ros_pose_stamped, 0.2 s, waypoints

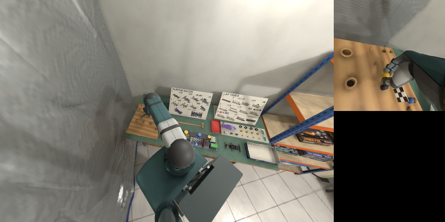R 674 -160 45, 6 -3 -100, 97 -25 7, 12, tips 15 31 124, 24 58 126, 7 58 125. Base. Camera -4 125 1053, 45 -38 -81, -65 -76 0
pose: {position: {x: 0.6742, y: -0.1598, z: 0.0455}, orientation: {x: 0.791, y: 0.610, z: 0.014, w: 0.032}}
gripper: {position: 0.0123}
thumb: {thumb_x: 0.0153, thumb_y: 0.0310, thumb_z: 0.1240}
index: {index_x: 0.0243, index_y: 0.0585, index_z: 0.1256}
middle: {middle_x: 0.0067, middle_y: 0.0580, middle_z: 0.1250}
base: {forward: 0.0000, left: 0.0000, turn_left: 0.000}

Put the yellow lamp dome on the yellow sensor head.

pose: {position: {x: 0.6687, y: -0.1614, z: 0.0973}, orientation: {x: 0.793, y: 0.608, z: 0.014, w: 0.032}}
gripper: {position: 0.0000}
thumb: {thumb_x: 0.0162, thumb_y: 0.0412, thumb_z: 0.1213}
index: {index_x: 0.0227, index_y: 0.0520, index_z: 0.1236}
middle: {middle_x: 0.0063, middle_y: 0.0538, middle_z: 0.1231}
base: {forward: -0.0001, left: 0.0000, turn_left: -0.001}
